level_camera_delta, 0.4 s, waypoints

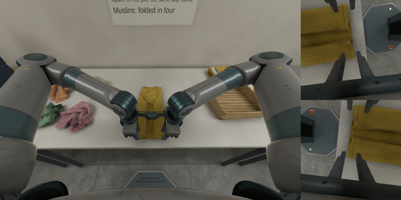R 71 533 222, -12 99 0, 1 0 100, 32. L -69 533 224, 9 100 0, 0 0 -100, 35. Base. Head 0 49. Camera 577, 0 75 66, 100 0 0

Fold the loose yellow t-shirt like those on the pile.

R499507500 L500507500 B500500500 E500499
